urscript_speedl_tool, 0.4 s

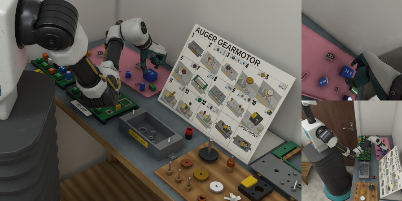R 63 984 1590, 0 100 0, 74 0 67, 25, tips 15 19 125, 15 75 125, 7 43 74, -10 40 66, -21 39 59. Base. Camera 1039, 4 58 81, 100 -6 0

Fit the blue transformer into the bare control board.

speedl(in_tool([-0.002, 0.001, 0.046, 0.00, 0.00, 0.00]), a=5)
rq_move(202)
set_thumb([0.000, 0.015, 0.000])
set_index([0.000, -0.012, 0.000])
set_middle([0.000, 0.000, 0.000])
set_ring([0.000, 0.000, 0.000])
set_little([0.000, 0.000, 0.000])
set_base([0.000, 0.000, 0.000])
